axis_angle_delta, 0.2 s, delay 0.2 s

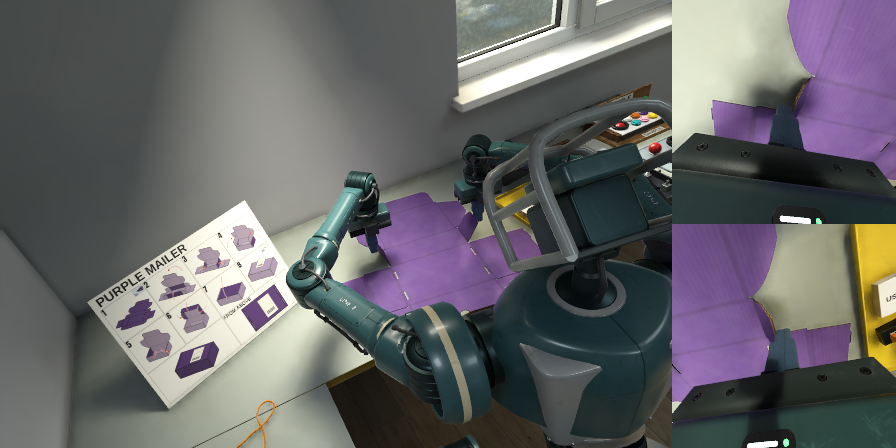R 558 -94 865, 0 0 -100, 1 -100 0, 0. L 562 204 864, 1 -1 -100, 1 -100 1, 0. Base. Camera -367 358 1698, 79 -6 -61, -22 -96 -19

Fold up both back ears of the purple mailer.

right position: 0.0 5.2 -0.3; rotation: -0.09 -0.87 -0.48 0.2; gripper: 0.0
left position: 0.1 -5.2 -0.2; gripper: 0.0
base: 0.0 0.0 0.0
